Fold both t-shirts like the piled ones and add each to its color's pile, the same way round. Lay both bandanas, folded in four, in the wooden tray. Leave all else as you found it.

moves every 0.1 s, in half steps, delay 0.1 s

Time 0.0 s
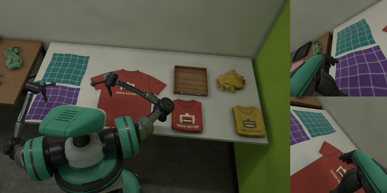C555 R453815481501600501471500596096t515488623i521606624m504606625r487607622l472604602e534803438 L354826476500600499529499404096t515512623i521394624m504394625r487393622l472396602e333822387

hold
B500503498
B502510494
B503520488
B505531482
B507541476
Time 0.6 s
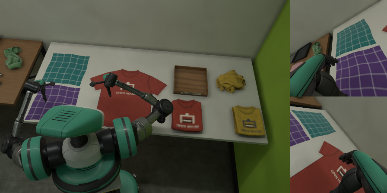C555 R451815480500600500473500596096t515488623i521606624m504606625r487607622l472604602e532803436 L352825477500600499526499404096t515512623i521394624m504394625r488393622l472396602e330822388

B509550471
B510557467
R498500500 B512563463
B513567460
B513570458
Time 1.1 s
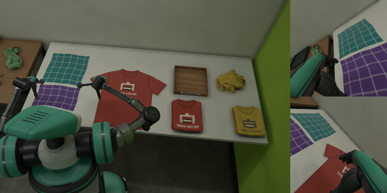C555 R436815476501600501484500599096t515488623i521606624m504606625r487607622l472604602e513803423 L338825484500600499515499401096t515512623i521394624m504394625r487393622l472396602e308822397

L498500500 B513572457
B514572458
B513569459
B512565462
B511560465
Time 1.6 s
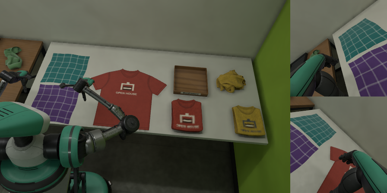C555 R417815473501600500499500600096t515488623i521606624m504606625r487607622l472604602e486803409 L321826495500600499501499400096t515512623i521394624m504394625r487393622l472396602e279822413

B510553469
B508545473
B506536479
B504525485
B502514491
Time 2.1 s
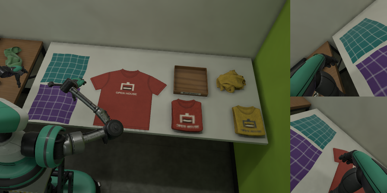C555 R405815472501600500509500600096t515488623i521606624m504606625r487607622l472604602e466803402 L311826504500600499491499400096t515512623i521394624m504394625r487393622l472396602e260822428

hold
hold
hold
hold
hold
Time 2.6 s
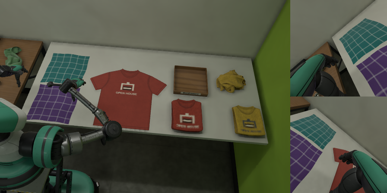C555 R404815472501600500510500600096t515488623i521606624m504606625r487607622l472604602e463803401 L311826505500600499490499401096t515512623i521394624m504394625r488393622l472396602e258822430

hold
hold
hold
R495510495t500505501i500495501m500495500r500495500l500497502 L502506489t500495501i500505501m500505500r500505500l500503502
R488520490500498500500t500510501i500490501m500489500r500490500l500492504 L503516477500502500500t500490501i500510501m500511500r500511500l500508504
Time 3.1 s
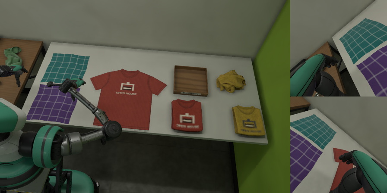C555 R404815472501600500510500600096t515488623i521605624m504606625r487606622l472604602e463803401 L311826505500600499490499401096t515512623i521395624m504394625r488393622l472396602e258822430

R480534484500496500500t500511501i500488501m500488500r500488500l500491504 L506526462500504500500t500489501i500512501m500512500r500512500l500509505
R477542480500494500500t500513500i500488500m500488500r500488500l501492504 L511532453500506500500t500487500i500512500m500512500r500512500l501508504
R475548479500494500500t500512500i500489500m500488500r500488500l501494503 L512536449500506500500t500488500i500511500m500512500r500512500l501507503
R475548479500494500500t500512500i500489500m500488500r500488500l500490502 L511536447500506500500t500488500i500511500m500512500r500512500l500509502
R473550479500494500500t500513500i500489500m500488500r500488500l500489502 L511536447500504500500t500487500i500511500m500512500r500512500l500512501
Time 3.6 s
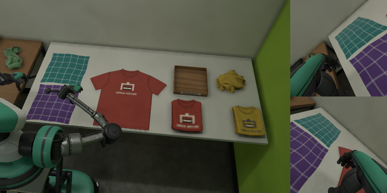C555 R399825468501600500506500600065t515507624i521586626m504587625r488587622l473592608e463806398 L313833494500600500486500401064t515493624i521414626m504413625r488413622l473409608e254827423

R475550477500494500500t500511500i500489500m500488500r500488500l500489500 L510536449500504500500t500489500i500511500m500512500r500512500l500512500
R473550477500494500500t500510500i500489500m500489500r500489500l500489500 L512538449500506500500t500490500i500511500m500511500r500510500l500511500
R475548479500494500500t500503500i500494500m500495500r500495500l500491500 L511538447498506500500t500497500i500506500m500505500r500505500l500505500
R473548479500494500500t500502500i500497500m500497500r500497500l500495500 L511536447498506500500t500498500i500503500m500503500r500503500l500504500
R475548479500496500500t500499500i500498500 L509536447500506500500t500501500i500502500
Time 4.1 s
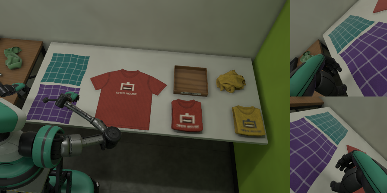C555 R392838462501600500500500600036t515520624i521571626m504572625r488572622l473574609e463810395 L316843481500600500482500402036t515480625i521429626m504428625r488428622l473425609e249831413

R473548477500494502500t500506499i500495499m500497499 L509536447500506500500t500494499i500505499m500503499l500502500
R473550477500494500500t500502500i500499500m500499500 L511538447500506500500t500498500i500501500m500501500
R475550477500494500500t500502500i500501500 L512538449500506500500t500496500i500501500m500501500
R475548479500494500500 L512536449t500501500i500498500m500499500
R477544480 L511532453500504500500m500499500
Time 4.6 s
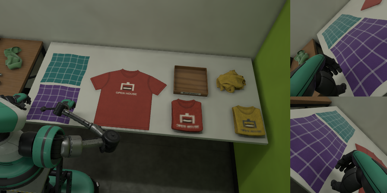C555 R386850456500600500495500600032t515523624i521569625m504570625r488571622l473573609e461816392 L319852468500600500477500403030t515476624i521431625m504430625r488429622l473427609e245833403

R478538484500496500500 L509528457500504500500t500501500
R485530487 L506522468500504500500i500499500
R490520490500498500500 L504516479
R495510495 L504508489
hold
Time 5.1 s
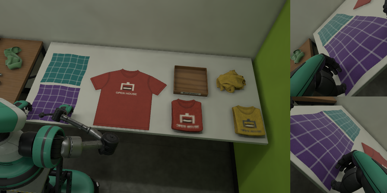C555 R381858453500600500492500600032t515523624i521570625m504570625r488571622l473573609e459820390 L320858459500600500474500403032t515477624i521430625m504430625r488429622l473427609e242833395

hold
R500500500
L498500500
R500502500 L498502500
R500506500 L498506500
R500510498e504496499 L498510500
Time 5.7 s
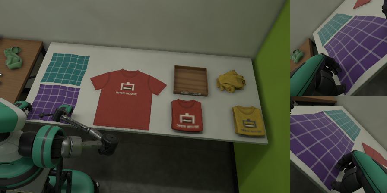C555 R381858453500600500492500600032t515523624i521570625m504570625r488571622l473573609e459820390 L320858459500600500474500403032t515477624i521430625m504430625r488429622l473427609e242833395

R499512496 L498512498
R500514498 L498514498
R500514498 L498514498
R500514498 L498514498
R499514496 L498514498
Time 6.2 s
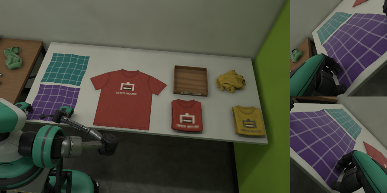C555 R381862452500600500492500600032t515523624i521570625m504570625r488571622l473573609e459820390 L320862459500600500474500403032t515477624i521430625m504430625r488429622l473427609e241833393

R500512498 L498512498
R500510498 L498510498
R500508500 L498508500
R500506498 L498506500
R500506498m500501500
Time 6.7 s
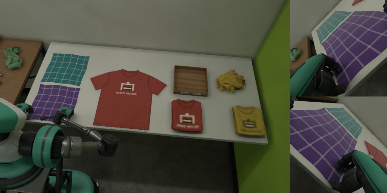C555 R381864452500600500492500600032t515523624i521570625m504570625r488571622l473573609e459821389 L319864458500600500474500403032t515477624i521430625m504430625r488429622l473427609e240832392

hold
Lt499500500
Ri500501500
Rt500502500i500497500m500498500r500497500l500498500 Lt499498500i500502500m500502500r500503500l500503500
Rt500504500i500495500m500496500r500495500l500495500 Lt500496500i500504500m500505500r500505500l500505500
Rm500496500r500495500 Li500504500r500505500l500505500
Rt500504500i500495500m500496500r500495500l500495500 Lt500496500i500504500m500505500r500505500l500505500
Rt500504500i500495500m500496500r500495500l500495500 Lt500496500i500504500m500505500r500505500l500505500
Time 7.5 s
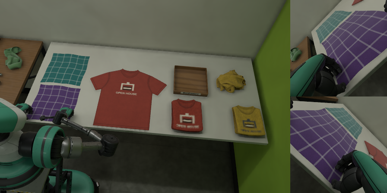C555 R381864452500600500492500600026t515526624i521566625m504567625r488566622l473569609e459821389 L319864458500600500474500403025t515474624i521433625m504434625r488433622l472431609e240832392

Ri500495500m500496500r500495500l500495500 Li500504500m500505500r500505500l500505500
Rt500504500i500495500m500496500r500495500l500495500 Lt500496500i500504500m500505500r500505500l500505500
Rt500504500i500495500m500496500r500495500l500495500 Lt500496500i500505500m500505500r500505500l500505500
Rt501504500i500495500m500496500r500495500l500495500 Lt500496500i500505500m500505500r500505500l500505500
Rt501504500i500494500m500496500r500494500l500494500 Lt500496500i500505500m500505500r500505500l500505500
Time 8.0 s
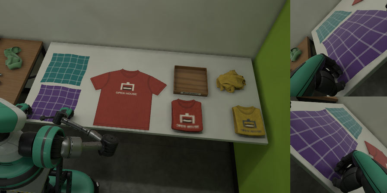C555 R381864452500600500492500600014t514531624i521559626m504561625r488559622l472561609e459821389 L319864458500600500474500403013t515469624i521439625m504441625r488441622l472439609e240832392

Rt500504500i500494500m500496500r500494500l500494500 Lt500496500i500505500m500505500r500505500l500505500
Rt500504500i500494500m500496500r500494500l500494500 Lt500495500i500505500m500505500r500505500l500505500
Rt500504500i500494499m500495500r500494500l500494500 Lt500495500i500506500m500505500r500506500l500506500
Rt500505500i500494498m500495500l500495500 Lt500495500i500506500m500505500r500506500l500505500
Rt500505500m500495500 Lt500493499i500507498m500506499
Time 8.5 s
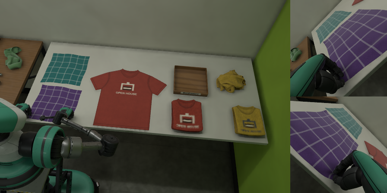C555 R381864452500600501492499600002t515536624i521551626m504554625r487550622l472552610e459821389 L319864458500600500474500403002t515465625i521446626m504448626r488449622l472448609e240832392

Rt500501500i500498500m500495500 Lt500493499
Rt500502500m500497500 Lt500493499m500500499
Rt502518494i499490496m500496498 Lt500492499m500500499
Rt504533485i498483492m501493495 Lt500491499
Rt506543476i497477488m501489493 Lt500491499
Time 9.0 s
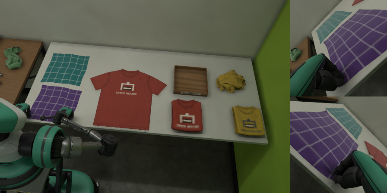C555 R381864452500600500492500600000t515537625i521550625m504549626r488547622l472549609e459821389 L319864458500600500474500403000t515462626i521453624m504450625r488453622l472451609e240832392

Rm501490494 Lt501487496i499505498m500503499
Lt503473488i498513495m501507497
Lt505458478i497520490m501512495
Rt506538478 Lt506456476i496522488m501512494
Lt506460477
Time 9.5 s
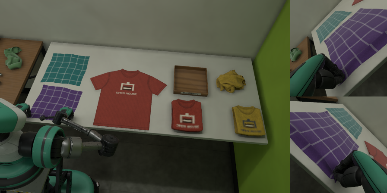C555 R381864452500600500492500600000t514543624i522551626m503549625r488547622l472549609e459821389 L319864458500600500474500403000t514455624i523452625m505453625r488453622l472451609e240832392

L500502500
hold
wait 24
R502498502 L500494502
R502488502 L500484502
R501474506 L501470506
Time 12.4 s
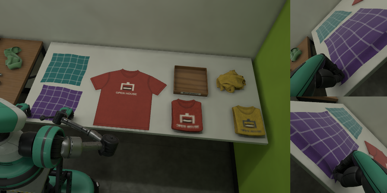C555 R381864452500600500492500600000t514543624i522551626m503549625r488547622l472549609e459821389 L319864458500600500474500403000t514453624i522451625m505454625r488453622l472451609e240832392

R502462508 L502462508
R502458510 L504458511e504496528
R503458514 L503460514e506496529
R502462520 L504462518t501504500i499499500m499496500r500496500l500496500
R503464524 L505466522
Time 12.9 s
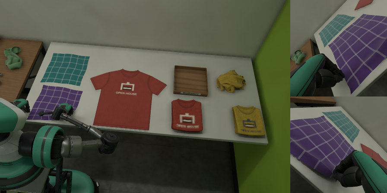C555 R381855454500600500492500600000t514543624i522551626m503549625r488547622l472549609e459819391 L320854461500600501474500403000t514453624i522450626m505454625r488453622l472451609e242832397

R504468528 L505468525
R506470529500498500500 L506470527t502481492i498513495m500503498
R506476527 L507474525t503478491i498514494m501504498
R503478526 L505480523t502488495i499508496m500501499
R502484520 L504486518500502500500t501499500i499503499m500499501
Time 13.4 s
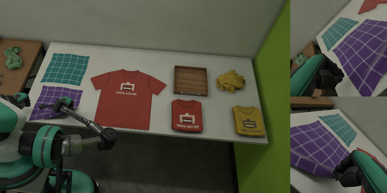C555 R383847462500600500492500600000t514543624i522551626m503549625r488547622l472549609e458817396 L321847468500600500474500403000t514453623i522448626m504451624r488449622l472447609e246833405

R503490516 L503490514t500502500i499502499m499499501
R502496508 L502494508
Li500503499m500499500
Lt500499499
hold
hold
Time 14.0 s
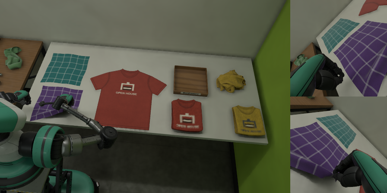C555 R383846464500600500492500600000t514543624i522551626m503549625r488547622l472549609e457817398 L322845470500600500473500404000t514455623i522447626m504450625r488449622l472447609e248833408

L503502495r500499500
L504506491t500506501i500496501m499493502r499494500l499494501
L507510486502500498500t500519501i501485501m499487501r500486501l499486501
L511512483t500526501i500477501m499478502r500482500l500479500
L513514483502500500500t500521500i499486499m501486499r501482499l501483499
L511514483502500500500i499489499m501487500r500488499l501490499
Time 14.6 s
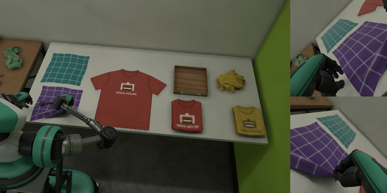C555 R383846464500600500492500600000t514543624i522551626m503549625r488547622l472549609e457817398 L323847468501600501473501404021t514472624i523434627m503437626r487436622l471433610e248834406

L511516483502500500500i499495499l501496499
L511516483502500500500i500497499m500496500
L509518484502500500500
L507520486502500500500t500499501l500499500
L508520488t501499501i499500500
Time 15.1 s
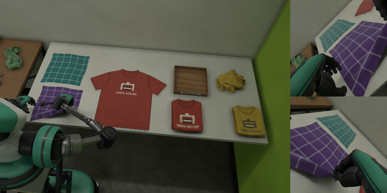C555 R383846464500600500492500600000t514543624i522551626m503549625r488547622l472549609e457817398 L326851464501600503473503404043t514483624i522424625m504425626r487425621l472423609e248835403

L508520488
L508522488
L506522489
L504524491
L503524493
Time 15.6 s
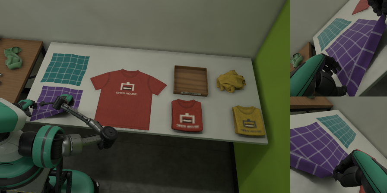C555 R383846464500600500492500600000t514543624i522551626m503549625r488547622l472549609e457817398 L328857461501600503473503404043t515482625i521424625m504425626r487424621l472422609e248836400

L504524497
L502524498
L502522500
L500518500
L500514500
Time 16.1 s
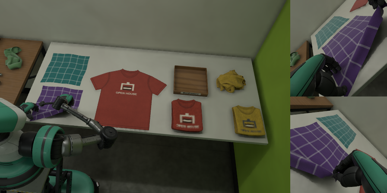C555 R383846464500600500492500600000t514543624i522551626m503549625r488547622l472549609e457817398 L328863460501600503473503404043t515482625i521424625m504425626r487424621l472422609e247837397

L500510500
hold
L498508500
hold
hold
Lt500497500i500503500m500503500r500503500l500503500
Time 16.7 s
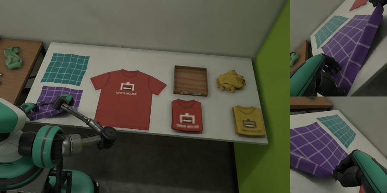C555 R383846464500600500492500600000t514543624i522551626m503549625r488547622l472549609e457817398 L328864460501600503473503404043t515482625i521424625m504425626r487424621l472422609e247837397

Lt500495500i500505500m500506500r500505500l500505500
Li500505500r500505500l500505500
Lt500495500i500505500m500506500r500505500l500505500
Lt500495500i500505500m500506500r500505500l500505500
Lt500495500i500505500m500506500r500505500l500505500
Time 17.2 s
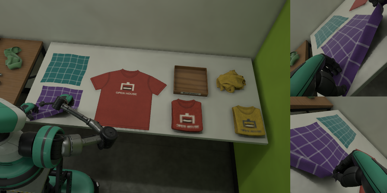C555 R383846464500600500492500600000t514543624i522551626m503549625r488547622l472549609e457817398 L328864460501600503473503404033t515480625i521431625m504432626r487431621l472429609e247837397

Lt501494500i500505500m500506500r500505500l500505500
Lt501494500i500505500m500506500r500505500l500505500
Lt501493500i500505500m500506500r500505500l500505500
Lt501493500i500505500m500506500r500505500l500505500
Lt501492500i500505500m500506500r500505500l500505500
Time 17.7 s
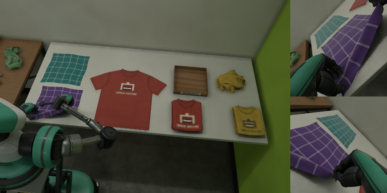C555 R383846464500600500492500600000t514543624i522551626m503549625r488547622l472549609e457817398 L328864460501600503473503404019t515474625i521439626m504442626r487439621l472437609e247837397

Lt500492500i500506500m500506500r500505500l500505500
Lt500492499i500506499m500506499r500505500l500505500
Lt500491499i500506500m500506500r500505500l500505500
Lt501492499i500505500m500505500r500505500l501505500
Lt501493500i500505500r500505500l501505500
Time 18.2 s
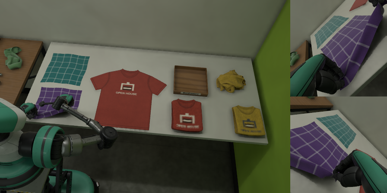C555 R383846464500600500492500600000t514543624i522551626m503549625r488547622l472549609e457817398 L328864460501600503473503404002t514466625i521447626m503451626r487447622l472445609e247837397

Lt501492499i500506498r500505500l500505500
Lt501495499i500503499l500504500
Lt502479493i499510496m501506497
Lt504466484i498517492m502510494
Lt506457476i497523488m502513492
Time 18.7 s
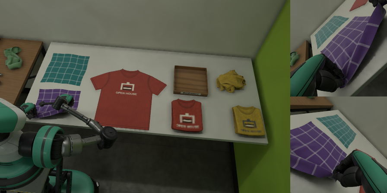C555 R383846464500600500492500600000t514543624i522551626m503549625r488547622l472549609e457817398 L328864460501600503473504404000t515463625i521450625m504452626r487453622l472451609e247837396

hold
L500508498
Ri496475487
hold
hold
hold
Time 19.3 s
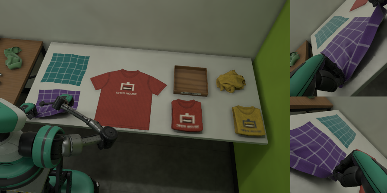C555 R383846464500600500492500600000t514544624i522551626m503550625r488547622l472549609e457817398 L328864460501600504473504404000t515462625i522449626m504452626r487453622l472451609e247837396

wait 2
L498498500498500500500
L498490500496500501500
L499474504496500501500
R500498500 L497462507496500501500
L498456511496500501500
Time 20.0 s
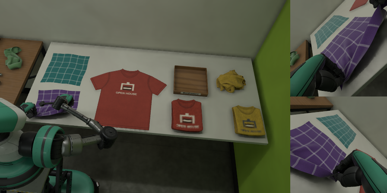C555 R383846464500600500492500600000t514544623i522551626m503550625r488547622l472549609e457817398 L328862460501600502474502404000t515461624i522449626m504452626r487453622l472451609e248837398

L499460515
L500462520
L499466527
L500468531
L499474533
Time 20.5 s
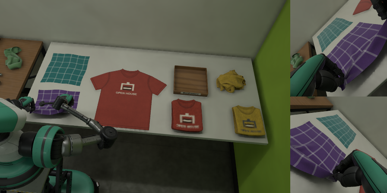C555 R383846464500600500492500600000t514544623i522551626m503550625r488547622l472549609e457817398 L328852464500600500474500404000t515461624i522449626m504452626r487453622l472451609e251837405

L501478533
L500484529
L501488522
L501492516
hold
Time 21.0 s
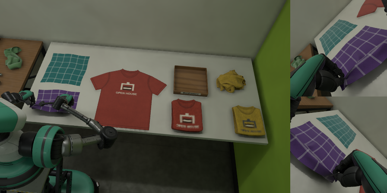C555 R383846464500600500492500600000t514544623i522551626m503550625r488547622l472549609e457817398 L328847472500600500474500404000t515461624i522449626m504452626r487453622l472451609e254836411

hold
hold
hold
R502496508498500500500 L497494507498500500500
R504490520494500501500 L497488513494500501500
R507486531492500500500 L497482523493500504500
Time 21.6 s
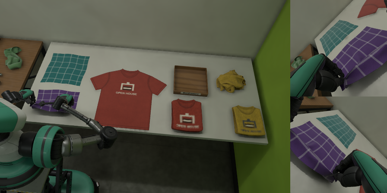C555 R383845465500600500492500600000t514544623i522551626m503550625r488547622l472549609e457817399 L328847473500600500474500404000t515461624i522449626m504452626r487453622l472451609e255836412

R508484539490500500500 L496480529489500504500
R507486545487500499500e483488538 L495482536486500503500
R508488547485500499500 L496486538486500503500
R506492548485500499500 L496492540486500503500
R506500548485500499500 L498498539487500505500
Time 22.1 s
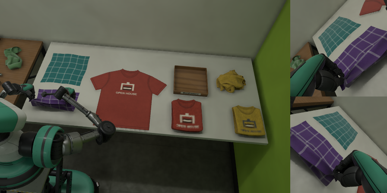C555 R385842475501599490492510599000t514544623i522551626m503550625r488547622l472549609e453815407 L327842481497599490474489404000t515461624i522449626m504452626r487453622l472451609e260833420

R506508548485500499500 L500506541489500504500
R507514545487500499500 L500512541489500504500
R507518543487500499500 L500518541488500502500
R505520542487500499500 L500522539488500502500
R505524542487500499500 L501526536488500502500
